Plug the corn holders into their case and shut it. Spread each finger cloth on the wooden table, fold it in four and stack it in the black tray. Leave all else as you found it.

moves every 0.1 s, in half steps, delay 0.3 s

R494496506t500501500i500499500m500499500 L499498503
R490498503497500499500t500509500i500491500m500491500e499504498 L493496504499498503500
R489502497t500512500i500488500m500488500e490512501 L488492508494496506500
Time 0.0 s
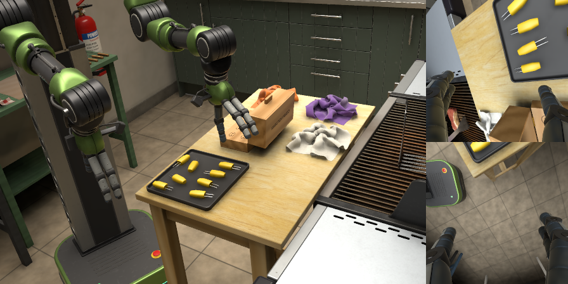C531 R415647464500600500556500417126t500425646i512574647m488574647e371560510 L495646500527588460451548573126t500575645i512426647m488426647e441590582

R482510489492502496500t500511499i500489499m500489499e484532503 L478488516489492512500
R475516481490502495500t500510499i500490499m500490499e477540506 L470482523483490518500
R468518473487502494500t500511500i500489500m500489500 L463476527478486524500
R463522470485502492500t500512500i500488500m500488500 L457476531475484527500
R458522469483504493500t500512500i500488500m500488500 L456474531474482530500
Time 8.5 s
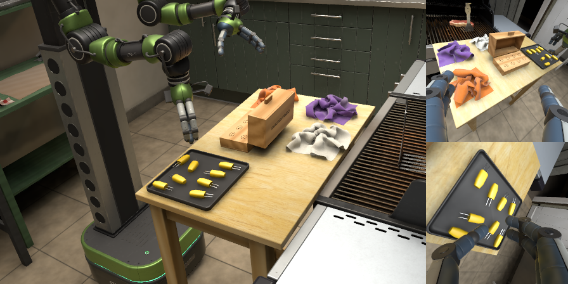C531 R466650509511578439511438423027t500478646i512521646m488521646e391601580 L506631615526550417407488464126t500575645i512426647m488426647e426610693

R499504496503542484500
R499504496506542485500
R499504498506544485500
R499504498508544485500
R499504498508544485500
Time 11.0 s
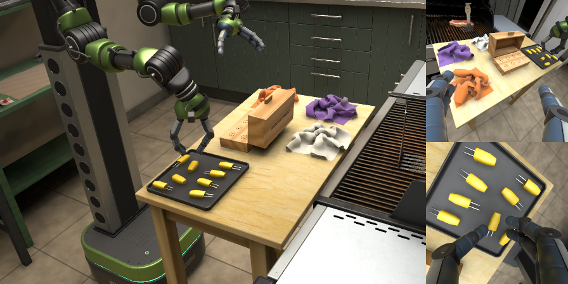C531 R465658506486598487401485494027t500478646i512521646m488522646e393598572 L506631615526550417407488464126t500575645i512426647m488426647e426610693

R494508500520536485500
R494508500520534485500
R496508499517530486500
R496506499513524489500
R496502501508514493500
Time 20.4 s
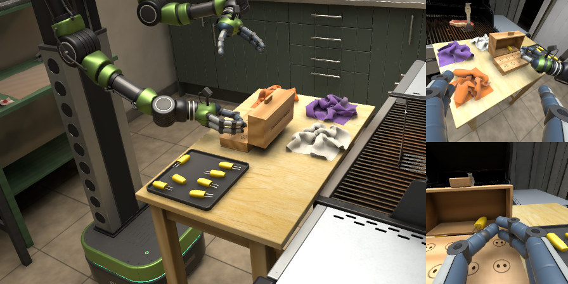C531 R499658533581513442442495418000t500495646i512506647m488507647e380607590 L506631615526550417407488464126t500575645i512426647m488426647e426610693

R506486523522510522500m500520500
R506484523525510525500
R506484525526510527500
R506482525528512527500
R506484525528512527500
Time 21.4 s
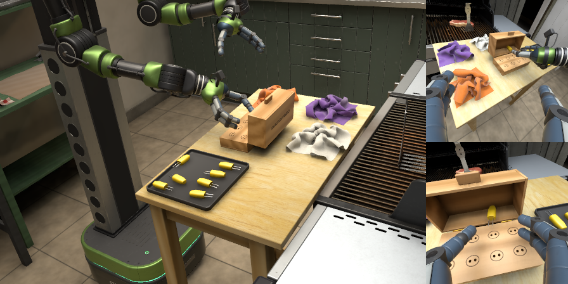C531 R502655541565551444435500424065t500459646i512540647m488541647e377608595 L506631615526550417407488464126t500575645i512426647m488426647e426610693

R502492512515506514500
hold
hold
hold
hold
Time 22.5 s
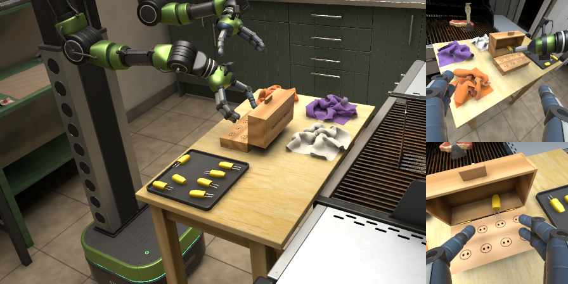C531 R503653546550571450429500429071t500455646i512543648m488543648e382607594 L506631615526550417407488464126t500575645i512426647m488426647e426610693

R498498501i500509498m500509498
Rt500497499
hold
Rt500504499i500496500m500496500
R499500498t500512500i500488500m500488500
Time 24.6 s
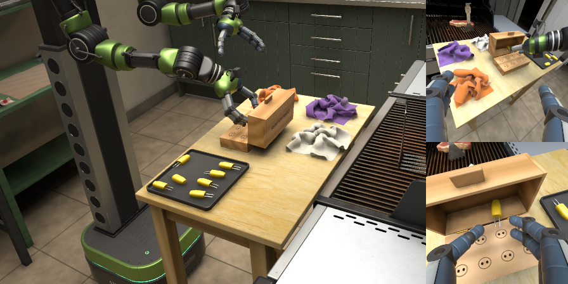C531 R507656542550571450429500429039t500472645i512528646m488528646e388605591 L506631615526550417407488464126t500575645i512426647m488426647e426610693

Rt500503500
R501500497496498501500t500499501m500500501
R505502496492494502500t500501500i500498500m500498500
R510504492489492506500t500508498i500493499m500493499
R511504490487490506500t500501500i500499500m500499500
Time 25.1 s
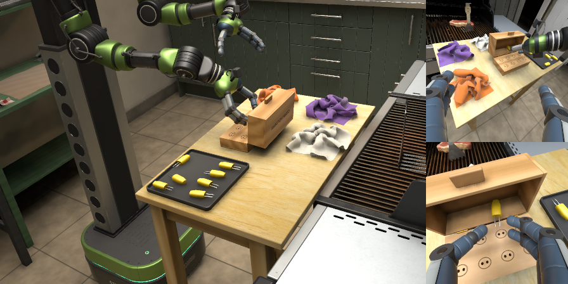C531 R507656542550571450429500429029t500477645i512523646m488523646e388605591 L506631615526550417407488464126t500575645i512426647m488426647e426610693

R513504487487488506500t500498501
R513504487488488508500i500503501m500502501
R515504487488488508500
R513504487488488508500
R513504487487488506500
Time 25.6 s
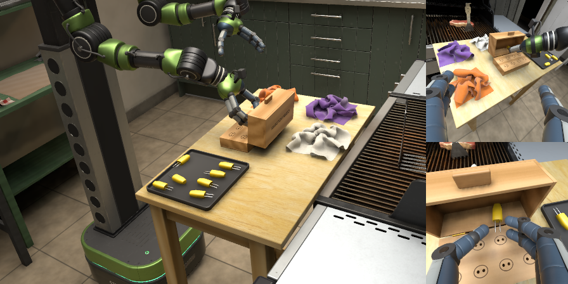C531 R509657540551569448434492425026t500478645i512521646m488522646e391604590 L506631615526550417407488464126t500575645i512426647m488426647e426610693

R512504486485486507500
R516508484487488506500
R519510481489490506500
R517512482
R514510485
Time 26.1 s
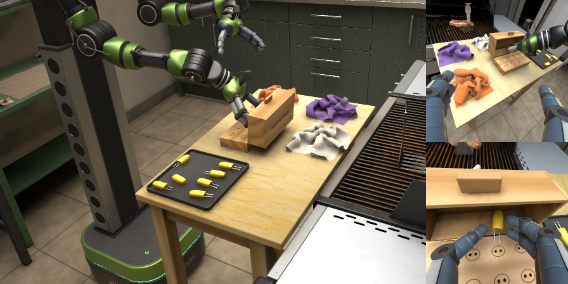C531 R513658537552567446442481421028t500477645i512522647m488522647e395601587 L506631615526550417407488464126t500575645i512426647m488426647e426610693

R509508489
R504506494
hold
R498502501
hold
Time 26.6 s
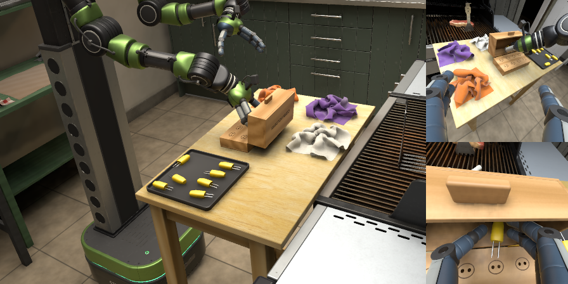C531 R516661533552566446445477420028t500477645i512522647m488522647e401598584 L506631615526550417407488464126t500575645i512426647m488426647e426610693

hold
Rt500502500i500497500m500497500
Rt500504500i500495500m500494500
Rt500504500i500495500
Rt500504500i500495500m500494500
Rt500504500i500495500m500494499
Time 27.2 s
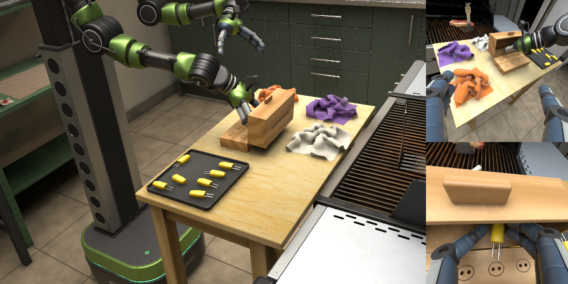C531 R517661533552566446445477420027t500478645i512522647m488521647e402598584 L506631615526550417407488464126t500575645i512426647m488426647e426610693

Rt500504500i500495500m500494499
Rt500504500i500495500m500493499
Rt500499500i500495500m500498499
Ri500495500
Ri500495500
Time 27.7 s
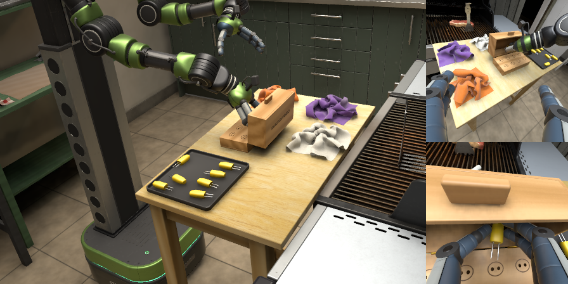C531 R516661533552566445445477420014t500484645i512513647m488516647e402598584 L506631615526550417407488464126t500575645i512426647m488426647e426610693

Ri500494500
Rt500503499i500498499m500496499
Rt500507498i500497498m500493498
Rt500507498
Rm500492498
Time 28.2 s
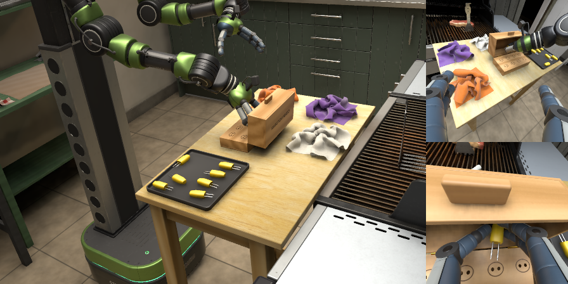C531 R516661533552566445445477420012t500483645i512506647m488517647e402598584 L506631615526550417407488464126t500575645i512426647m488426647e426610693

hold
hold
hold
R495496504
R490490509
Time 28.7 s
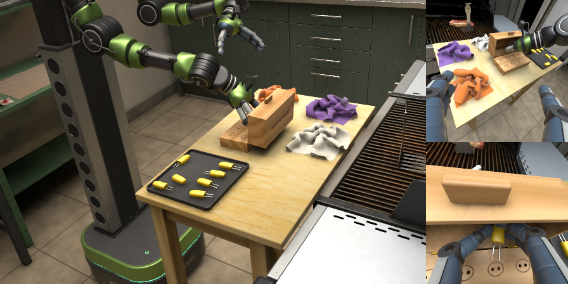C531 R517661533552566445445477420007t500486645i512504645m488517647e402598584 L506631615526550417407488464126t500575645i512426647m488426647e426610693

R485488513t500503499
R482486516t500501500i500501500m500494498
R476486523
R468488530t500501500
R459490537
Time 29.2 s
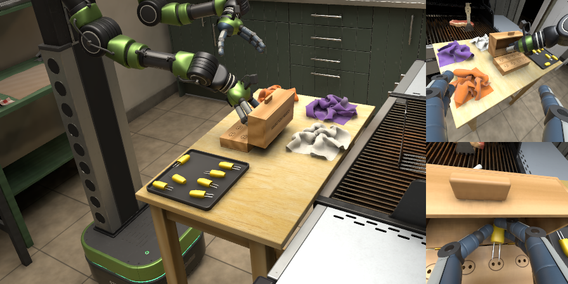C531 R515660535552566446445477419008t500485645i512504645m488516647e399599585 L507631615526550417407488464126t500575645i512426647m488426647e426610694

R456490538
R451492535497500499500
R444494533497500497500
R433498535494500496500
R423500536494500496500
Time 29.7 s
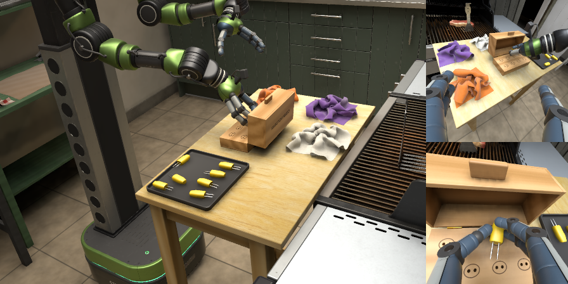C531 R508658541552566446445477420009t500484645i512505645m488516647e392603589 L506631615526550417407488464126t500575645i512426647m488426647e426610693

R416500538494500494500
R412502539494502494500
R416510538494502494500
R423522534494502494500t500504498
R443534525t500503499m500496499
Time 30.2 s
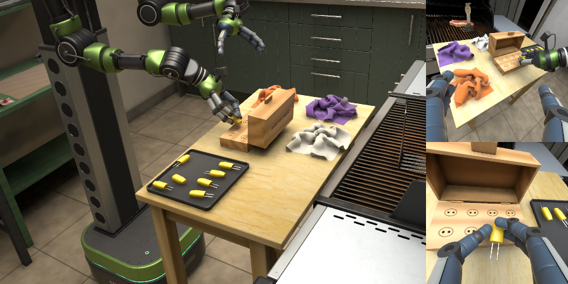C531 R494658548554562444445476420009t500484645i512505645m488516647e376608596 L506631615526550417407488464126t500575645i512426647m488426647e426610693

R465544516
R482546510
R491542505
R495528504
hold
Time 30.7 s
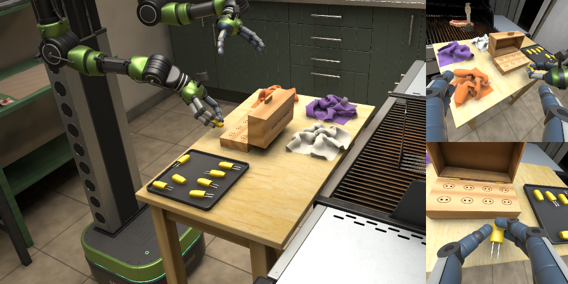C531 R481664554556559441443475422009t500485645i512505645m488516647e361610602 L506631615526550417407488464126t500575645i512426647m488426647e426610693

hold
hold
hold
hold
R497500499
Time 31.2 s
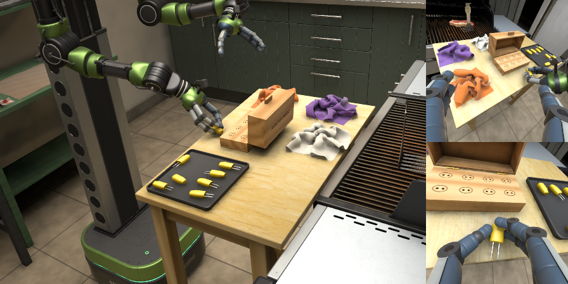C531 R481669554556559441443475422009t500485645i512505645m488516647e361610602 L506631615526550417407488464126t500575645i512426647m488426647e426610693

R497504499
R498506501
R498506501
R498506501
R498506501
R498506501
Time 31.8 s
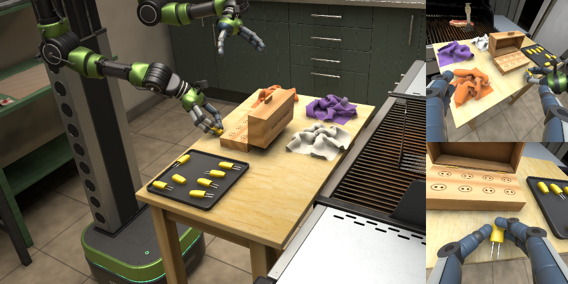C531 R481669554556559441443475422009t500485645i512505645m488516647e361610602 L506631615526550417407488464126t500575645i512426647m488426647e426610693

hold
hold
hold
Rt500502500m500496499
Rt500501500m500499500
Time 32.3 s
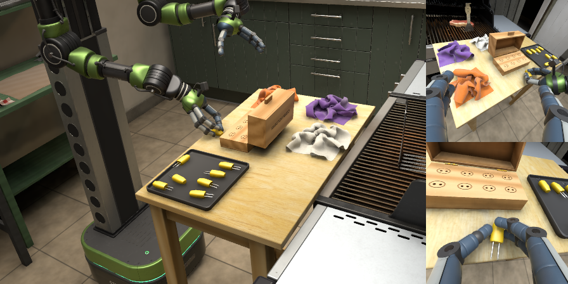C531 R481671554556559441443475422009t500485645i512505645m488516647e362610602 L506631615526550417407488464126t500575645i512426647m488426647e426610693

R498498501t500499500i500501500m500501500
Rt500498500i500503500m500502500
Rt500496500i500504500m500503500
Rt500495499i500505500m500504499
Rt500493500i500515501m500507500
Rt500495500m500505499
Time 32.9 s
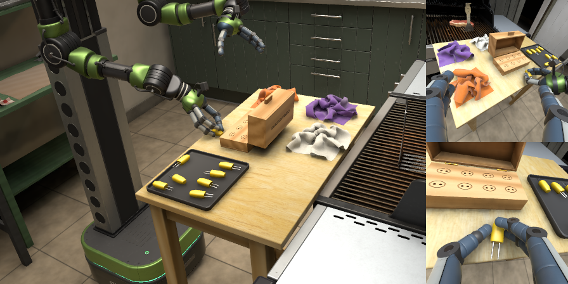C531 R481671554556559441443475422011t500483646i512506645m488518647e362610602 L506631615526550417407488464126t500575645i512426647m488426647e426610693

Ri500511501
Rt500498500
Rm500499500
Rt500498500m500499500
Ri500501500
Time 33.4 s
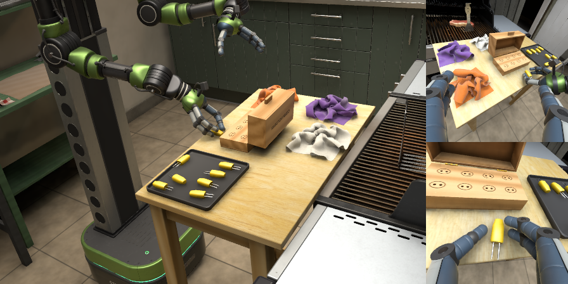C531 R481671554556559441443475422028t500477645i512521646m488524647e362610602 L506631615526550417407488464126t500575645i512426647m488426647e426610693

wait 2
R498488501t500498501
R498480501503500501500
R500478500506502504500t500499500
R499484498511504507500t500501500
R501490497517506513500
R501494497525508517500
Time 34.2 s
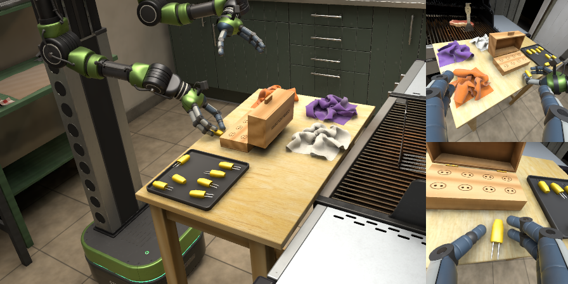C531 R481669554556559441443475421032t500474646i512523646m488523646e361610602 L506631615526550417407488464126t500575645i512426647m488426647e426610693

R503496497531510524500
R503496495533512525500
R503496495536512526500
R502496493537512528500
R503496495537512528500
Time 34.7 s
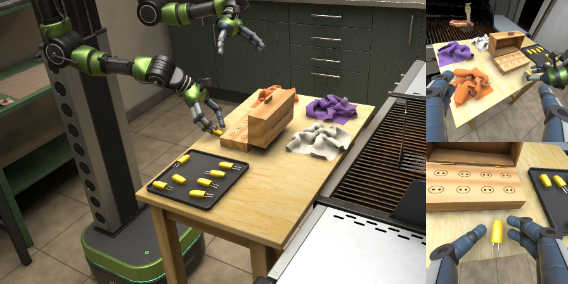C531 R481668554545573449442481421031t500475646i512523646m488523646e368609600 L506631615526550417407488464126t500575645i512426647m488426647e426610693

R502496493537512528500
R503496495537512528500
R504496492538512527500
R504496492538512527500
R504496492537512528500
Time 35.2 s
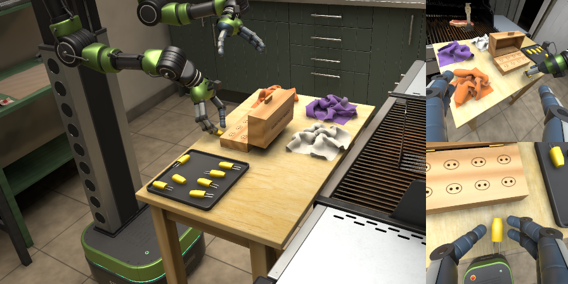C531 R482668553527590466438489422031t500475646i512523646m488523646e377608595 L506631615526550417407488464126t500575645i512426647m488426647e426610693

R502496493536512526500
R503498495533512525500
R501498496528510520500
R501498496522508516500
R499496498514504510500
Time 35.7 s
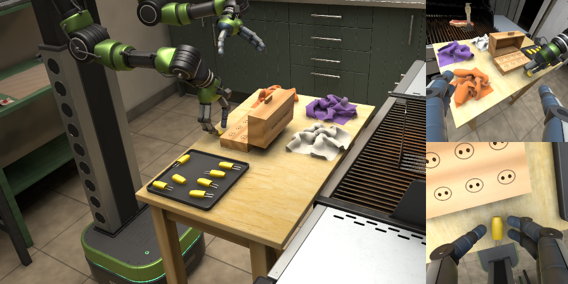C531 R482668552506599490433497426031t500475646i512523646m488523646e391603586 L506631615526550417407488464126t500575645i512426647m488426647e426610693

hold
hold
hold
hold
R498506501t500501500
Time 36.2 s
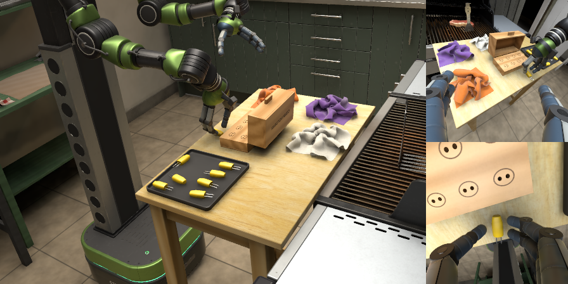C531 R483668551495600505429500429031t500475646i512523646m488523646e399598580 L506631615526550417407488464126t500575645i512426647m488426647e426610693

R498512501t500504499i500498500m500498500
R498516501t500502500
R498516501t500503499
R498512501t500499500
R498508501
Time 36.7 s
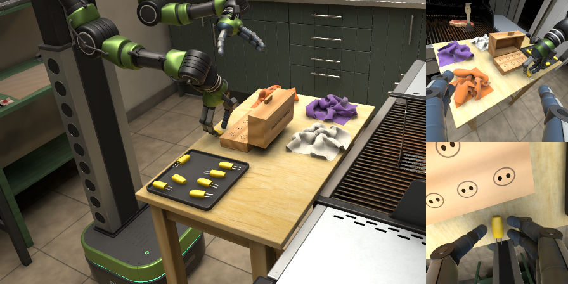C531 R482669552495600505429500429028t500477645i512523646m488522646e399598580 L506631615526550417407488464126t500575645i512426647m488426647e426610693

R498506501t500499500
hold
hold
hold
R498502501t500504500i500496500m500496500
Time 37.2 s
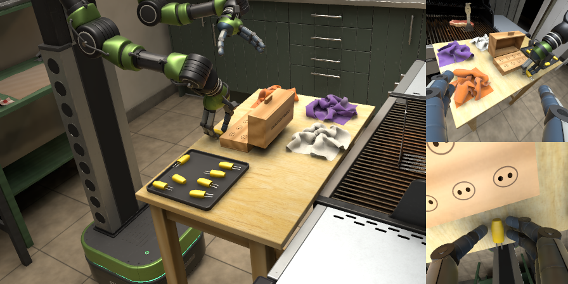C531 R483671551495600505429500429027t500477645i512521646m488521646e400597579 L506631615526550417407488464126t500575645i512426647m488426647e426610693

hold
Rt500504500m500496500
Rt500504500i500496500m500496500
Rt500504500m500496500
Rt500501500m500495500
Rt500499500i500496501m500501500
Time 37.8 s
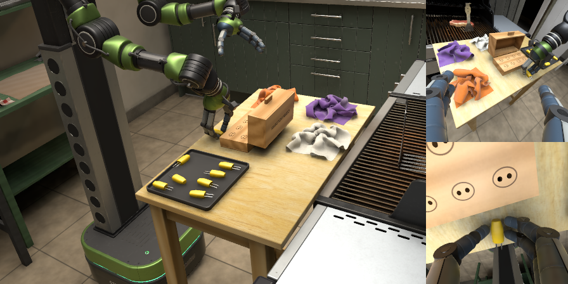C531 R482671551495600504429500429020t500481645i512519646m488518646e400597579 L506631615526550417407488464126t500575645i512426647m488426647e426610693

R496502501
Ri500496500
Ri500495500
Ri500495500
Ri500499500m500499500
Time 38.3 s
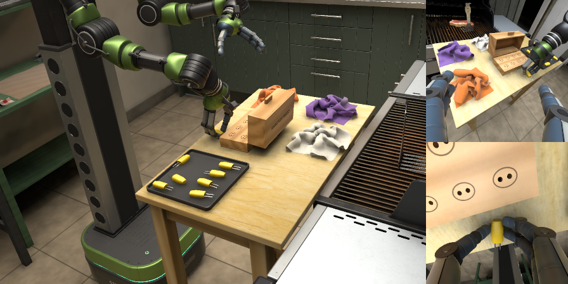C531 R483671551495600504429500429018t500482645i512516647m488517647e400597579 L506631615526550417407488464126t500575645i512426647m488426647e426610693

Rt500504499i500498499m500497499
Rt500507497i500496498m500494498
Rt500509497i500494498m500493498
Ri500493498m500494498
Rt500506498
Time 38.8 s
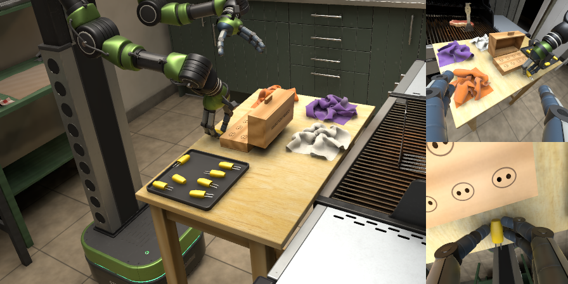C531 R482671551495600504429500429016t500482645i512514646m488516646e400597579 L506631615526550417407488464126t500575645i512426647m488426647e426610693

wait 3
R497488503
R497474503502498499500
R497462503500494494500
R496460501499490484500
R494462500499486473500
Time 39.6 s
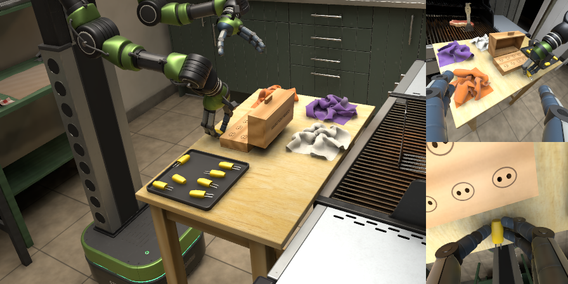C531 R482671551495600505429500429014t500483644i512514646m488516646e399598580 L506631615526550417407488464126t500575645i512426647m488426647e426610693

R495464497500482466500
R495466497498480463500
R496468495495480460500
R498470492494482458500
R498472492493484458500
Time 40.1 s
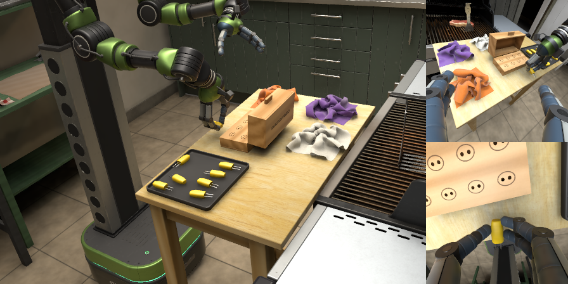C531 R482664551508600504435508424014t500483644i512514646m488516646e394601581 L506631615526550417407488464126t500575645i512426647m488426647e426610693

R499472492493488458500
R501472491491490459500
R501474489490490457500
R503476489488492456500
R504480486486494456500
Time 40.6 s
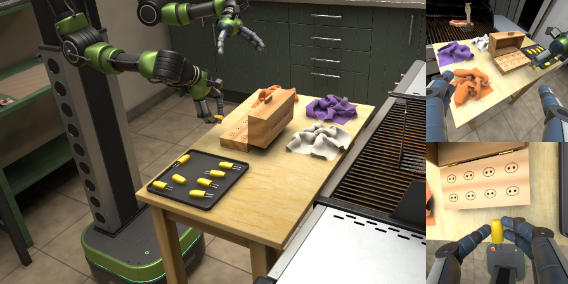C531 R483658550536593503450522416014t500483644i512514646m488516646e384605585 L506631615526550417407488464126t500575645i512426647m488426647e426610693

R504482486484498457500
R505482484482500458500
R507484483482502459500
R509486482481504460500
R511490482479506461500
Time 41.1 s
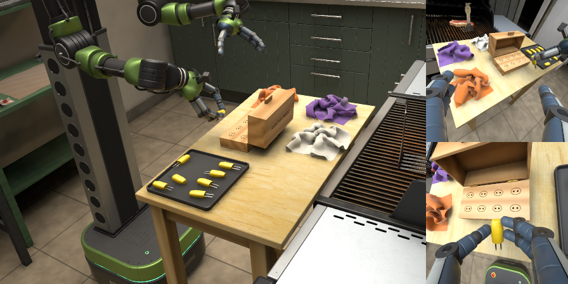C531 R485653547562578498462528412014t500483644i512514646m488516646e377607588 L506631615526550417407488464126t500575645i512426647m488426647e426610693

R513492481477508461500
R515494480475510462500
R517498480474514464500
R518500479472516467500
R520502479471518470500
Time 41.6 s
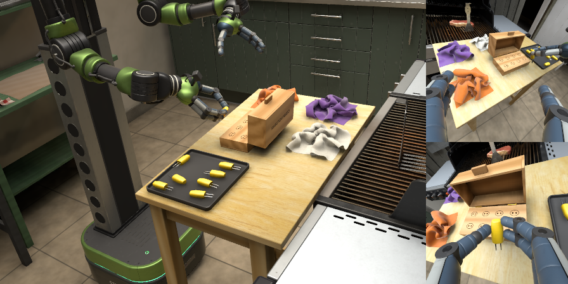C531 R488649543582556486468525409014t500483644i512514646m488516646e372608591 L506631615526550417407488464126t500575645i512426647m488426647e426610693

R522506478470520472500
R525508479468522475500
R527512479467522477500
R527516481468522481500
R527518481470522487500
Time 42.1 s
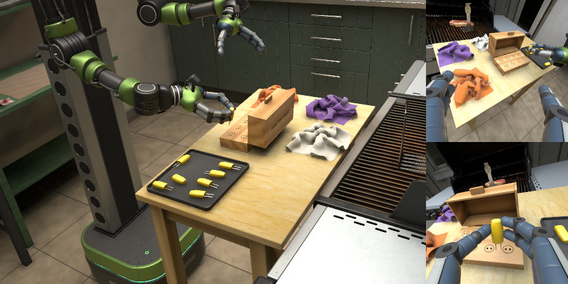C531 R493649537590529466461513409014t500483644i512514646m488516646e373608592 L506631615526550417407488464126t500575645i512426647m488426647e426610693

R522516484474520492500
R517512488479516494500
hold
R503502497493506498500
hold
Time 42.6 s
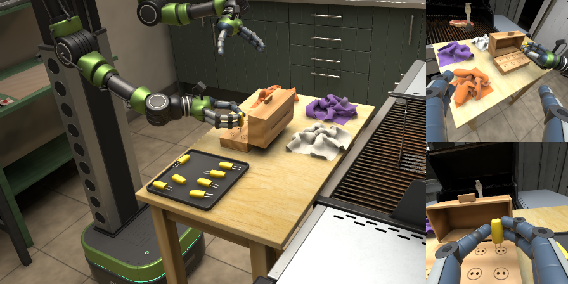C531 R499652533585509448448500414014t500483644i512514646m488516646e379607589 L506631615526550417407488464126t500575645i512426647m488426647e426610693

hold
hold
hold
R499500503
R499502503500502500500
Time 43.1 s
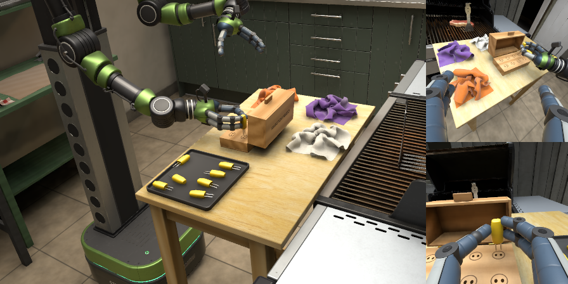C531 R500653532583506445445497416014t500483644i512514646m488516646e380606589 L506631615526550417407488464126t500575645i512426647m488426647e426610693

R497502503
R497502503499504498500
R497502503499504498500
R497504503501504497500
R497502503499504498500
R496502501499504498500
R497502503500504500500
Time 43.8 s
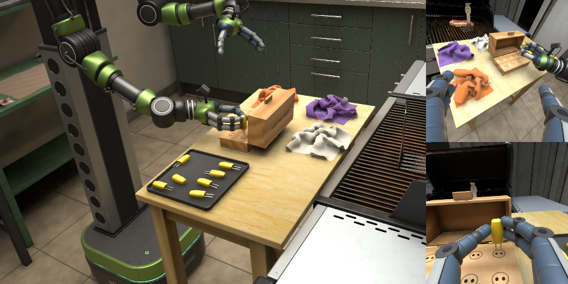C531 R499654532582506444444497417014t500483644i512514646m488516646e380606589 L506631615526550417407488464126t500575645i512426647m488426647e426610693

R497502503500504500500
R497502503
hold
hold
hold
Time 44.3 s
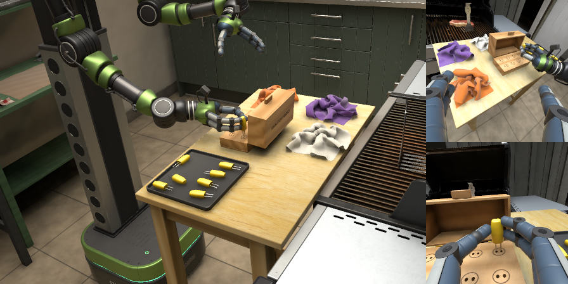C531 R499655532581505441441497419014t500483644i512514646m488516646e381606590 L506631615526550417407488464126t500575645i512426647m488426647e426610693

R500500500
hold
R499502498
R498504501
R498506501
R498506501
